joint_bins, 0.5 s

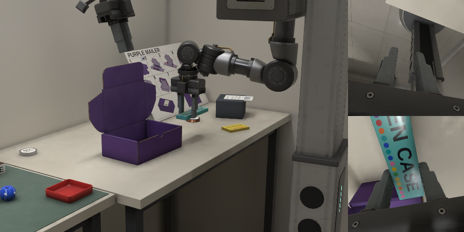R joints -6 -4 -4 112 -17 -107 -61, 364 -191 101, 0 0 -100, -99 14 0, 39. L joints 107 33 -112 127 -71 22 2, 363 218 371, -31 0 -95, 0 -100 0, 25. Torso joints 944. Base. Camera -333 1409 540, 41 -88 -25, -91 -42 0

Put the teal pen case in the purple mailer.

164 119 74 88 130 125 189 84 128 128 128 128 128 128 128 58 128 128 128 128
